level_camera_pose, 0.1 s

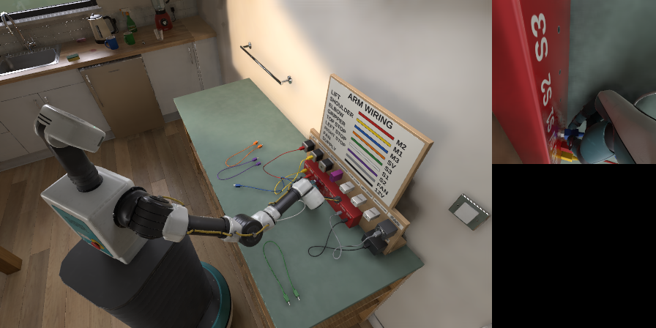R 262 1001 812, 18 10 98, -3 99 -10, 0, tips 10 38 122, 16 59 126, 7 45 63, -10 43 55, -22 42 51. Base. Camera 1039, -5 72 69, 100 6 0
R565750453518510598497599490000t500500500i500500500m500500500r500500500l500500500 B500500500

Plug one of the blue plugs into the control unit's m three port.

R565750453518510598498600491000t508523490i507469484m500500499l501499501
